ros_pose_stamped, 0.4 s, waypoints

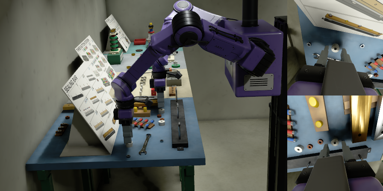R 423 -120 48, -1 0 -100, 1 -100 0, 42. L 539 228 38, 0 0 -100, 2 -100 0, 42. Base. Camera 346 1603 655, 9 -95 -31, -100 -7 -6
right_pose: {position: {x: 0.4229, y: -0.1197, z: 0.0481}, orientation: {x: 1.000, y: 0.007, z: -0.003, w: 0.001}}
right_gripper: {position: 0.0424}
left_pose: {position: {x: 0.5388, y: 0.2283, z: 0.0377}, orientation: {x: -1.000, y: -0.008, z: 0.002, w: 0.002}}
left_gripper: {position: 0.0418}
base: {forward: 0.0000, left: 0.0000, turn_left: 0.000}

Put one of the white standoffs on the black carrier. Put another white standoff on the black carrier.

right_pose: {position: {x: 0.4230, y: -0.1197, z: 0.0370}, orientation: {x: 1.000, y: 0.007, z: 0.000, w: 0.000}}
left_pose: {position: {x: 0.5388, y: 0.2284, z: 0.0374}, orientation: {x: -1.000, y: -0.009, z: 0.000, w: 0.001}}
